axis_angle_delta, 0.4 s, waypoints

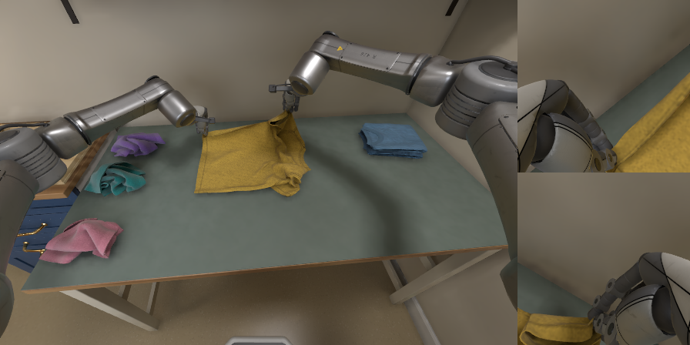R 832 -105 947, 20 0 -98, 98 -1 20, 0, tips 20 57 130, 28 65 137, 5 49 130, -11 53 131. L 823 206 854, 20 0 -98, -98 1 -20, 0, tips 18 -48 131, 18 -63 135, 5 -59 134, -11 -56 131. Base. Head 0 46. Camera 138 1 1346, 69 0 -72, 0 -100 0

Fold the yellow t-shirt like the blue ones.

right position: 1.9 -0.3 -2.5; rotation: -0.96 -0.23 -0.16 0.2; thumb: 0.2 2.3 -1.4; index: -0.7 -2.8 -1.2; middle: 0.0 -0.1 -0.1; ring: 0.0 0.1 0.0
left position: 2.1 -0.1 -2.5; thumb: 0.3 -2.8 -1.5; index: 0.4 2.2 -0.9; middle: 0.0 0.8 -0.4; ring: 0.0 0.0 0.0
base: -0.1 0.0 0.0
head: 0.3 -0.4
